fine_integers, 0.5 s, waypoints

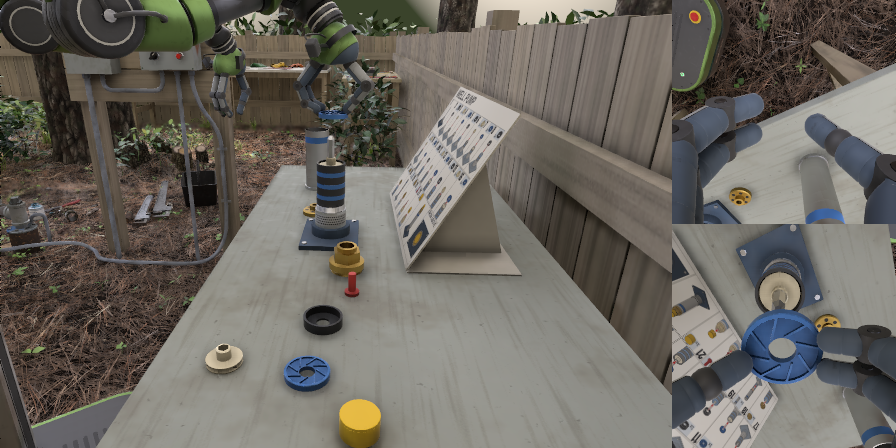R 529 -222 237, 0 -1 -100, -55 83 -1, 40, tips 0 -29 129, 12 28 131, -12 28 131. L 521 222 192, 0 0 -100, 94 34 0, 29, tips 0 24 145, 12 -23 147, -12 -23 146. Base. Camera 34 -935 365, 54 76 -37, 82 -57 1
52851,-22200,23721,9075,-30007,147,3956,0,-2850,12883,1152,2843,13059,-1152,2787,13052,52145,22163,19206,17975,25747,-48,2898,0,2351,14499,1151,-2253,14675,-1151,-2261,14642,0,0,0

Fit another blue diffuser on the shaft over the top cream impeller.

51533,-23306,19323,9064,-29953,312,2470,0,-2164,12588,1152,2285,12891,-1151,2284,12843,52112,22078,19245,17979,25752,-37,2921,0,2448,14495,1152,-2304,14675,-1152,-2317,14638,-8,16,3
